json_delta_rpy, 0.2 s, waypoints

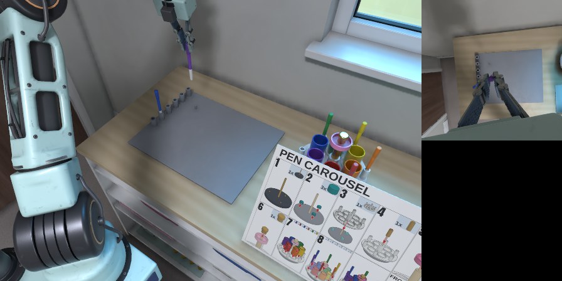R 635 224 326, 26 4 -96, 18 -98 0, 12. Base. Camera -7 -331 822, 53 40 -74, 57 -82 -4

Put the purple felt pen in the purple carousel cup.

{"arm": {"position": {"x": -6.0, "y": -51.0, "z": -6.0}, "rotation": {"roll": 0.0, "pitch": 0.0, "yaw": -3.5}, "grip": 0.06}}
